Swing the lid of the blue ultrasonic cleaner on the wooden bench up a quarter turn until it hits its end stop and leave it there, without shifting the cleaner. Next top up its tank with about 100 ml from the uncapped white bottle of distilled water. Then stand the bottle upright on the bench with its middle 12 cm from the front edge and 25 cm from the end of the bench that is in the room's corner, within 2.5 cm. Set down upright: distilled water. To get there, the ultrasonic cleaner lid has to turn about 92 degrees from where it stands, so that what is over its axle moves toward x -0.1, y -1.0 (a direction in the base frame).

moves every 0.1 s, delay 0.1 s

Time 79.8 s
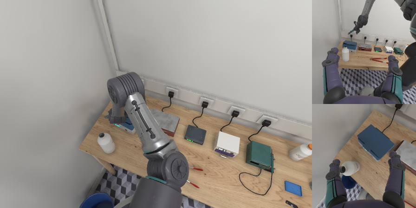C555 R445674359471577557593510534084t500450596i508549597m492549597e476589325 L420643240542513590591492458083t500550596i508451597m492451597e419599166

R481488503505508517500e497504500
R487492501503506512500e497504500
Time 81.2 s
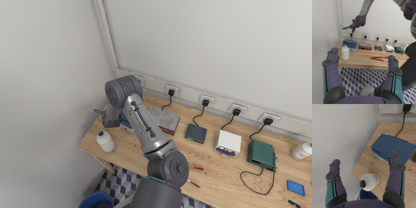C554 R438668361461562568592533523084t500450596i508549597m492549597e476591325 L421643240543513589590492458083t500550596i508451597m492451597e419598166

R501521500e500521500 L500521499e500521500
R500519500e500520500 L500519499e500520499
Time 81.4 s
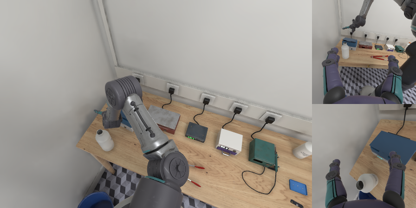C555 R440671360460562568591533523084t500450596i508549597m492549597e477593324 L423646239543513589590491458083t500550596i508451597m492451597e422601165

R500519500e500520500 L500519500e500520500
R500519500e500519500 L500519500e500520500
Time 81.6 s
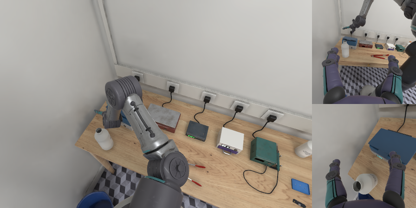C554 R438670360460562568591533524084t500450596i508549597m492549597e476592324 L422644239542513590591492459083t500550596i508451597m492451597e421599164

R500519500e500519500 L500519500e500519500
R500518500e500519500 L500518500e500519500
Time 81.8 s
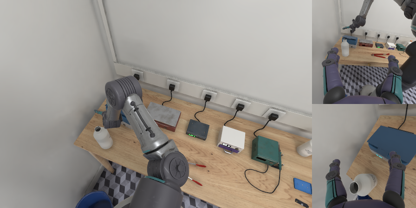C556 R440670359461562568592533523084t500450596i508549597m492549597e478593323 L423645238543513589590491458083t500550596i508451597m492451597e422600164

R501518500e500519500 L500519500e500519500
R501517500e501517499 L501517500e501517500
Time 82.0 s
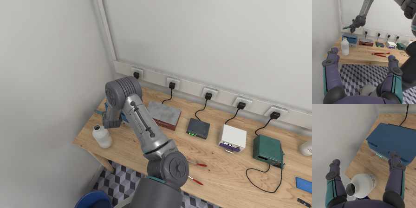C555 R438671360461562568591533523084t500450596i508549597m492549597e476593324 L421646239543513589590491458083t500550596i508451597m492451597e420601165

R500512499e501513498 L501511500e502514498
L500504500
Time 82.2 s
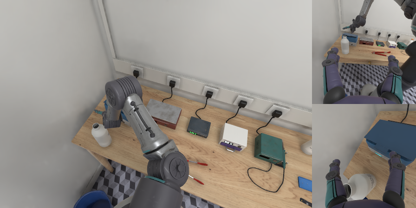C555 R437669361460562568591533523084t500450596i508549597m492549597e475592325 L421644240543513589590492458083t500550596i508451597m492451597e420599166

R500500500
hold
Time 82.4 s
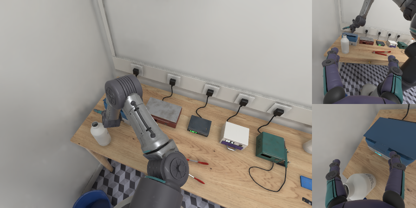C554 R440669361460562568591533523084t500450596i508549597m492549597e478591325 L423643240543513589590492458083t500550596i508451597m492451597e422599165

hold
hold
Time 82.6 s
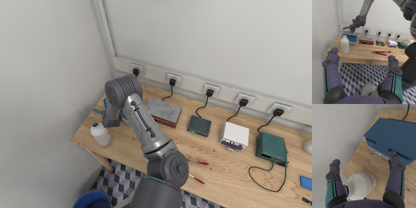C554 R440669361460562568591533523084t500450596i508549597m492549597e478591325 L423643240543513589590492458083t500550596i508451597m492451597e422599166

R500505501499501503500
R500511502499503506500
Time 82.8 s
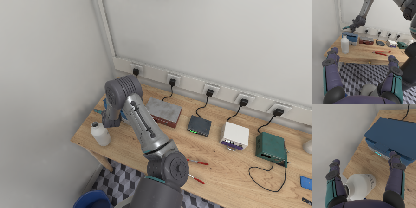C554 R440669361460562568591534523084t500450596i508549597m492549597e478591325 L423643240543513589590492458083t500550596i508451597m492451597e422599165

R500519504498505509500
R500526506496506513500
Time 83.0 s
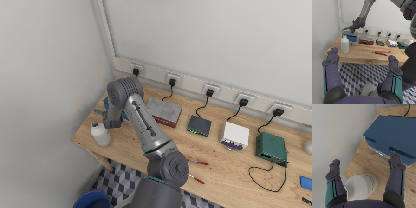C554 R440672362459560569590539520084t500450596i508549597m492549597e479594327 L423643240543513589590492458083t500550596i508451597m492451597e422599166

R499529508496506515500
R497528510496506514500
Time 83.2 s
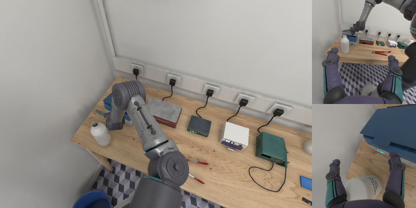C554 R440678363456558569586549514084t500450596i508549597m492549597e480600329 L423643240543513589590491458083t500550596i508451597m492451597e422599166

R495520513497505510500
R493510514499503505500
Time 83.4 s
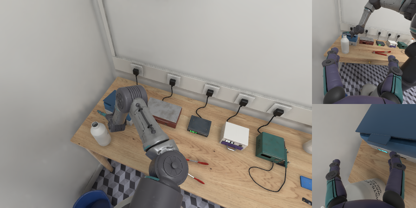C554 R439684366454555569582557509084t500450596i508549597m492549597e481608331 L423643240543513589590491458083t500550596i508451597m492451597e422599165

R492502513500501502500
R493496512
